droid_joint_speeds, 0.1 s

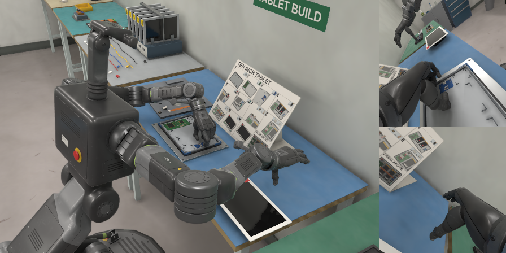R joints 51 108 -52 121 -138 25 -121, 475 -480 105, 41 -8 -91, 91 -4 42, 96, tips 15 -12 123, 21 106 124, 4 106 125, -13 107 122, -28 104 102. L joints 73 13 -62 91 92 -75 -34, 426 -101 23, -11 -11 -99, 22 97 -13, 27, tips 16 -18 107, 16 -76 109, 6 -44 72, -10 -41 64, -21 -40 58. Torso joints 175. Base. Camera -371 -975 878, 54 64 -55, 77 -64 1

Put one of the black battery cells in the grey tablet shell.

[0.00, 0.00, 0.00, 0.00, 0.00, 0.00, 0.00, 0.00, 0.000, 0.000, 0.000, 0.000, 0.000, 0.000, 0.000, 0.000, 0.000, 0.000, 0.000, 0.000, 0.000, 0.000, 0.000, 0.07, 0.04, 0.07, 0.11, -0.01, -0.02, 0.17, 0.65, 0.000, 0.000, 0.000, 0.000, 0.000, 0.000, 0.000, 0.000, 0.000, 0.000, 0.000, 0.000, 0.000, 0.000, 0.000, 0.000, 0.000, 0.000, 0.00]
